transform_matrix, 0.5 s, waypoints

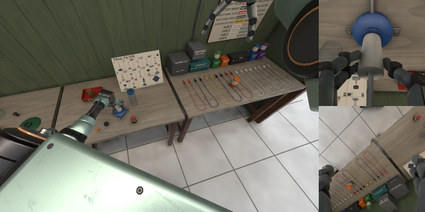R 623 -19 670, 0 0 -100, 0 100 0, 126, tips 0 -75 146, 12 74 147, -12 74 147. L 520 535 105, 33 21 -92, -55 83 -1, 32, tips 0 24 145, 12 -24 147, -12 -24 146. Base. Camera 123 29 865, 54 21 -81, 37 -93 0
right matrix: -1.000 0.000 -0.003 0.623 0.000 1.000 -0.002 -0.019 0.003 -0.002 -1.000 0.670; gripper: 0.126; thumb: 0.000 -0.075 0.146; index: 0.012 0.074 0.147; middle: -0.012 0.074 0.147
left matrix: -0.764 -0.552 0.333 0.520 -0.510 0.834 0.212 0.535 -0.395 -0.008 -0.919 0.105; gripper: 0.032; thumb: 0.000 0.024 0.145; index: 0.012 -0.024 0.147; middle: -0.012 -0.024 0.146
base: 0.000 0.000 0.000

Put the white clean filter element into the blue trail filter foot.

right matrix: -1.000 0.000 -0.003 0.623 0.000 1.000 -0.002 -0.020 0.003 -0.002 -1.000 0.670
left matrix: -0.764 -0.552 0.333 0.520 -0.510 0.834 0.212 0.535 -0.395 -0.008 -0.919 0.104; gripper: 0.042; thumb: 0.000 0.030 0.145; index: 0.012 -0.030 0.147; middle: -0.012 -0.030 0.146
